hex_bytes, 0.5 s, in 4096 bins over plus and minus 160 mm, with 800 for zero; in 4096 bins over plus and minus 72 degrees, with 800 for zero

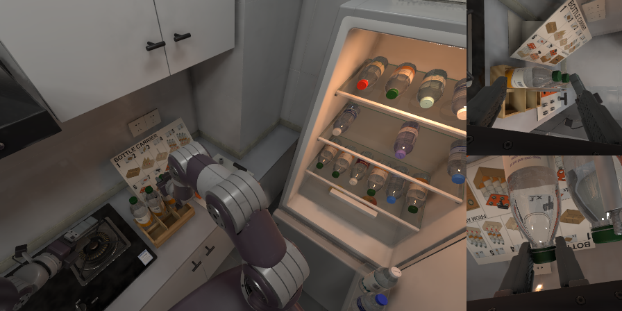R -307 726 561, -60 44 66, -74 -1 -67, 31. L -486 681 301, 18 43 88, 50 -82 29, 94. Base. Head -36 46. Camera 1760, 0 72 69, 100 0 0

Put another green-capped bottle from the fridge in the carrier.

882800846800800800C4A7FD8027FC800800800000800800800800800
